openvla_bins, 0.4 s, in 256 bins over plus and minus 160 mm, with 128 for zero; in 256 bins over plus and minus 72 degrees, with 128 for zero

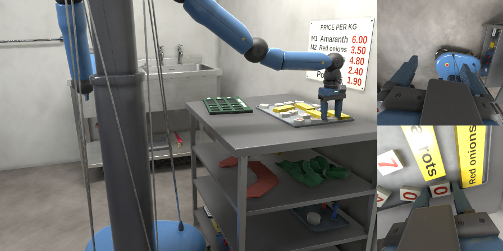R 600 -43 1294, 10 95 31, 98 -14 13, 51. L -495 -149 1651, 3 95 30, 100 -2 -6, 94. Base. Camera 1216, -3 -95 -30

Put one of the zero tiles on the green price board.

128 132 129 128 128 127 88 128 128 128 128 128 128 255 128 128 128
